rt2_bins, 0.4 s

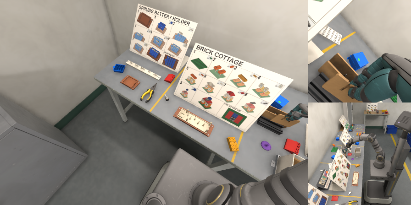R 547 -146 927, 0 0 -100, 100 4 0, 0, tips 13 31 105, 18 43 106, 3 45 105. Base. Head 35 58. Camera -4 198 1463, 43 30 -85, 57 -82 0

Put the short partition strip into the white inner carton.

0 122 94 156 128 128 214 255 128 128 128 128 128 128 128 128 128 128 128 128 128 128
